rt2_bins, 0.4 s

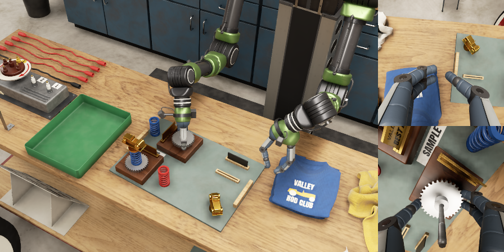R 619 -143 69, -1 -1 -100, -79 -61 1, 73, tips 0 -45 145, 12 45 146, -12 45 146. L 646 216 175, 42 0 -91, 5 -100 2, 16, tips 0 17 146, 12 -16 147, -12 -16 147. Base. Camera 1514 502 1232, -58 -40 -71, -56 83 -1

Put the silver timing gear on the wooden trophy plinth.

0 128 128 123 128 128 128 137 128 123 129 128 133 129 128 132 129 128 128 128 128 128 128 223 128 128 128 128 128 128 128 128 128 128 128 128
